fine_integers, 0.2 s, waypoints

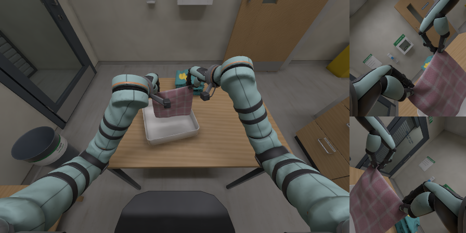R 518 -58 1069, 28 22 -93, 79 50 35, 0, tips 16 33 104, 18 47 107, 5 44 104. L 485 69 1067, 35 -6 -93, -93 7 -35, 0, tips 10 -35 103, 18 -44 106, 2 -47 104. Base. Head 0 48. Camera 117 0 1401, 60 0 -80, 0 -100 0
51778,-5847,106854,14161,25930,4978,0,1615,3327,10392,1785,4650,10668,524,4443,10358,48535,6898,106749,-19616,21235,-4204,0,1009,-3546,10323,1825,-4355,10574,199,-4734,10415,0,0,0,14,8362

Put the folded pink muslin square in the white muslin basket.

50650,-5676,106404,14191,25997,4806,0,1782,6599,8424,1518,1809,9126,444,3609,9887,47360,7081,106303,-19677,21294,-4111,0,1753,-6662,8405,1543,-1907,9181,355,-3799,9935,1,1,0,22,8362
